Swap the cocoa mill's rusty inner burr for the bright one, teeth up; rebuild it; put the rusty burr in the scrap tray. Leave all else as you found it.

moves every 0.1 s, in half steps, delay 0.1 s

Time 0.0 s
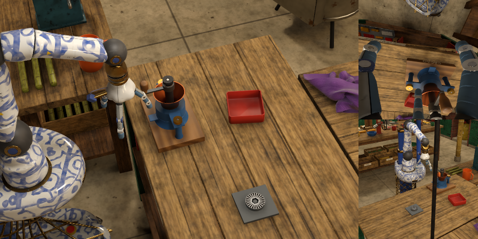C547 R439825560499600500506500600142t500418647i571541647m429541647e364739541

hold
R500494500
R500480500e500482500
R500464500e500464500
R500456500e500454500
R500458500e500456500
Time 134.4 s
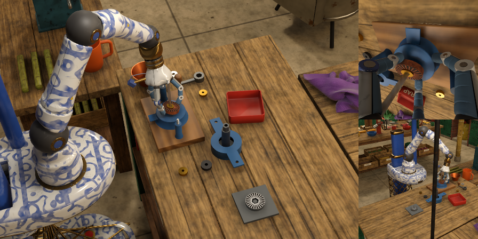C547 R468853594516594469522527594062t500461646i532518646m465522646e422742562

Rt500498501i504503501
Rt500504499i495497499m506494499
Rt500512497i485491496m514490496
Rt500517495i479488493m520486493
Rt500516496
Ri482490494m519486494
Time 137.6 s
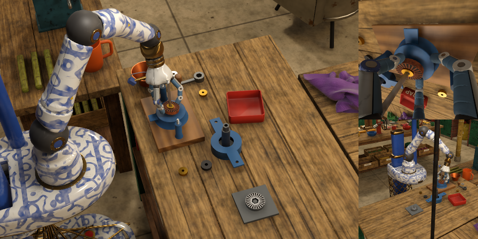C547 R468852594514594469529527592058t500463646i531516646m467522647e422742562

R502494493500488498500
R502494493500486498500
hold
hold
R502494493498490499500
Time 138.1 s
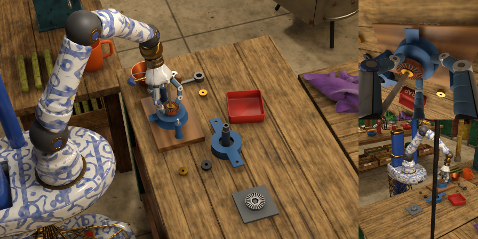C547 R468852594515594469524527593058t500463646i529518646m467522647e422741562

R502492493498482499500m515479492
R505492495500496498500
R507492496500514498500i486489495m515479493
R508492498500524498500
R508492500500522498500
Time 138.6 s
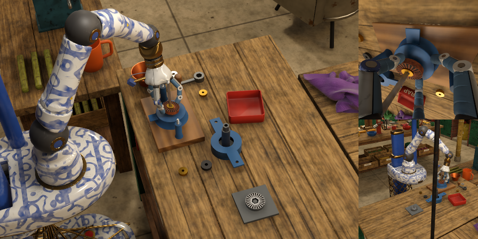C547 R468852594515594469524527593058t500463646i529518646m467522647e422741562

R505494497498506499500
R502494493498488499500t500515495i485495495
R500494492500476498500
R500494492500476498500
R503494495498494499500i489492496
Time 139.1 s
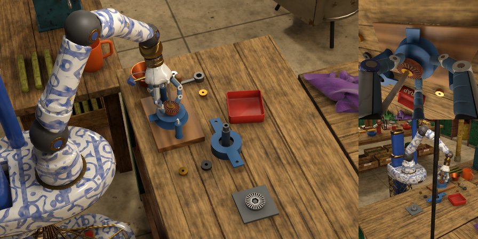C547 R468852594516594471520526594057t500463646i526519645m465521647e422741562

R505494497497514497500
R508494498497524497500i491489497
R508494498498522499500
R505496497498506499500t500515495i489493497m516479492
R500496494500486498500i487495496
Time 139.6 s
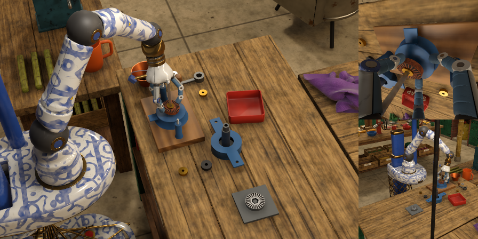C547 R468851594512594468530527591056t500464646i529515646m466521647e423742563

R498494492499476496500
R500494492499478496500t500514496
R503494495498494499500i490491497
R505494497498514499500
R506494500498524499500i492489497m517481492
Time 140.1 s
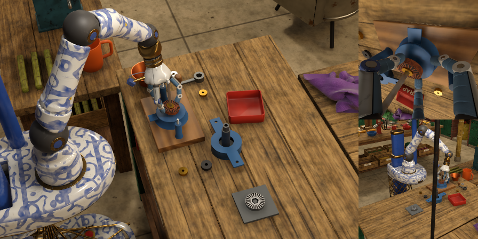C547 R468851594516594470520526594057t500463646i526519646m465521647e421740561

R506494499498522499500t500516495
R503494497498504499500i489494496
R499494494500488498500
R499494494500488498500t500515496i488495496m516480492
hold
